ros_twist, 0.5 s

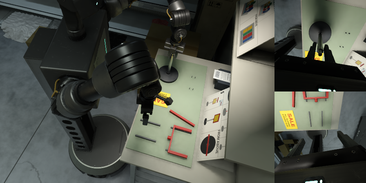R 351 -164 1160, 0 0 -100, 0 -100 0, 110. L 479 284 1042, 0 0 -100, 96 -27 0, 26. Base. Camera 334 -612 1996, -3 55 -84, 99 10 3

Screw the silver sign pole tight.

right_twist: {linear: {x: 0.000, y: 0.000, z: 0.000}, angular: {x: 0.00, y: 0.00, z: 0.00}}
right_gripper: {position: 0.110}
left_twist: {linear: {x: 0.000, y: 0.001, z: 0.000}, angular: {x: 0.00, y: 0.00, z: 2.07}}
left_gripper: {position: 0.026}
cmd_vel: {linear: {x: 0.000, y: 0.000}, angular: {z: 0.000}}
